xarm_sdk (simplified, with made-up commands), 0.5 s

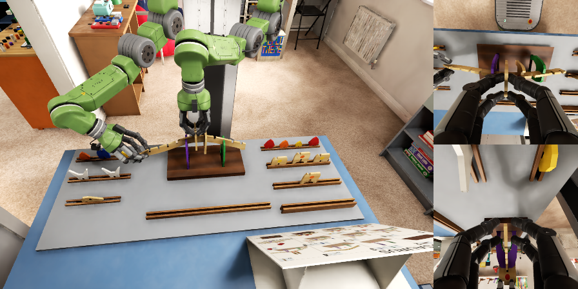R 455 -295 89, 0 65 -76, -100 0 0, 18, tips 18 -17 147, 18 17 147, -18 17 147, -18 -17 146. L 460 -106 200, 0 0 -100, -1 100 0, 0, tips 18 8 146, 18 -7 147, -18 -7 147, -18 8 147. Base. Camera 987 -115 698, -67 10 -74, 11 99 4
right.set_servo_cartesian([455.1, -294.9, 89.4, -179.8, 40.3, -90.0])
right.set_gripper_position(123)
right.move_thumb(18.4, -17.2, 146.7)
right.move_index(18.4, 17.0, 146.9)
right.move_middle(-18.4, 16.7, 146.9)
right.move_ring(-18.4, -17.0, 146.4)
left.set_servo_cartesian([459.7, -106.2, 200.1, -179.9, 0.1, -179.3])
left.set_gripper_position(0)
left.move_thumb(18.1, 8.4, 145.9)
left.move_index(18.4, -7.4, 146.5)
left.move_middle(-18.4, -7.4, 146.6)
left.move_ring(-18.4, 8.2, 146.9)
base.move(0.0, 0.0, 0.0)

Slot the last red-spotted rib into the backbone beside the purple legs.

right.set_servo_cartesian([455.6, -295.0, 89.1, -179.9, 40.3, -90.0])
right.set_gripper_position(122)
right.move_thumb(18.4, -17.3, 147.0)
right.move_index(18.4, 17.1, 147.0)
right.move_middle(-18.4, 17.3, 147.1)
right.move_ring(-18.4, -17.1, 145.7)
left.set_servo_cartesian([460.5, -105.9, 186.3, -179.9, 0.0, -179.3])
left.set_gripper_position(2)
left.move_thumb(18.5, -17.8, 130.2)
left.move_index(18.4, 26.5, 124.5)
left.move_middle(-18.4, 31.7, 117.6)
left.move_ring(-18.4, -31.9, 117.8)
base.move(0.1, 0.1, 0.0)
